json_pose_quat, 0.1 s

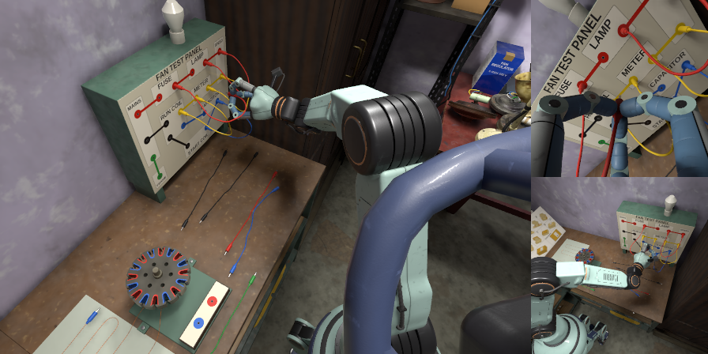R 537 -367 344, 98 -8 -16, -17 -17 -97, 6, tips 0 -12 131, 8 5 131, -10 6 132. Base. Camera 140 236 852, 26 -58 -77, -88 -46 5
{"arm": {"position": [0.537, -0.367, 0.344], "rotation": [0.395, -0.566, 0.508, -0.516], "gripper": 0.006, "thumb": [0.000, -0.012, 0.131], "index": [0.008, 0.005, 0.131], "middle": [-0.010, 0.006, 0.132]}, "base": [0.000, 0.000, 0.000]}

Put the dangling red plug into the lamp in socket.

{"arm": {"position": [0.585, -0.376, 0.360], "rotation": [0.407, -0.589, 0.434, -0.546], "gripper": 0.000, "thumb": [0.000, -0.005, 0.127], "index": [0.000, 0.001, 0.125], "middle": [-0.001, -0.001, 0.124]}}
